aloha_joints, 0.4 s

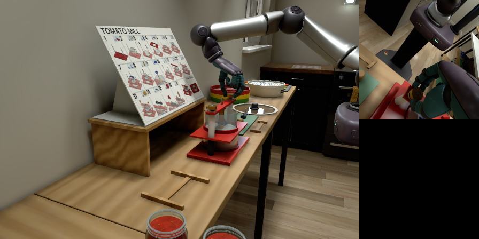R joints 18 59 64 67 -31 113 -146, 508 96 184, 0 -1 -100, -99 -13 0, 20, tips 15 29 124, 24 64 126, 6 64 125, -10 40 64, -21 39 57. Torso joints 707. Base. Camera 195 1102 395, 44 -85 -29, -89 -46 0
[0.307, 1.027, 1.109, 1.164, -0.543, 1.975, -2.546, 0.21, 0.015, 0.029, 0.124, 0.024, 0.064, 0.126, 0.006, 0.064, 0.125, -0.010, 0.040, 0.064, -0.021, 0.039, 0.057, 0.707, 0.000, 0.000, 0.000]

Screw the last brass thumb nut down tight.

[0.484, 0.954, 1.066, 1.273, -0.241, 1.641, -2.027, 0.05, 0.017, 0.046, 0.119, 0.022, 0.054, 0.123, 0.006, 0.058, 0.123, -0.010, 0.040, 0.059, -0.021, 0.040, 0.055, 0.707, 0.000, 0.000, 0.000]
